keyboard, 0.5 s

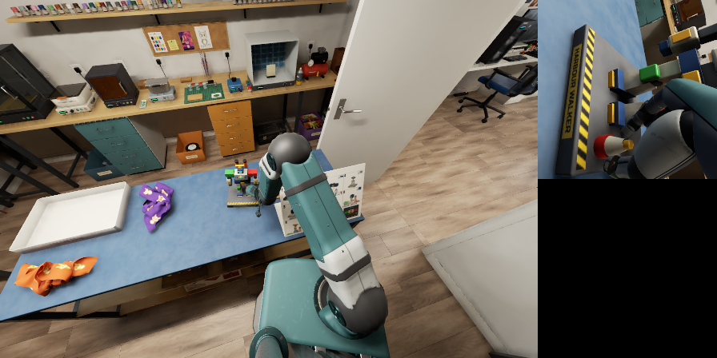R -65 825 502, 20 93 32, -81 -3 59, 15, tips 15 26 124, 15 68 125, 7 43 68. Base. Head 7 53. Camera 1686, 0 80 60, 100 0 0

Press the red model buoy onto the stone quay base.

> a2 r2 s3 z2 thumb 0 -2 0 index 1 1 0 middle -1 -1 4
